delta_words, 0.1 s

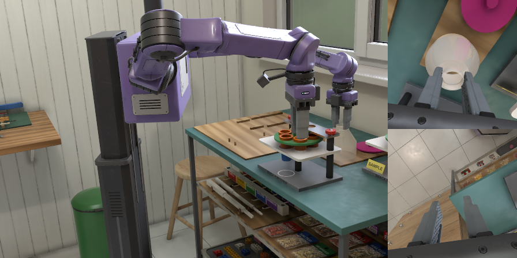R 239 369 1113, 0 100 0, -6 0 100, 36. L 485 510 1580, 0 100 -1, 67 0 -74, 32. Base. Camera 634, -2 30 95, 100 7 0

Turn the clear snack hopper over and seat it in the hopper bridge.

R right 4 up 1 away 4 tipaway 2 L up 12 tipaway 0 close 10 B500500500
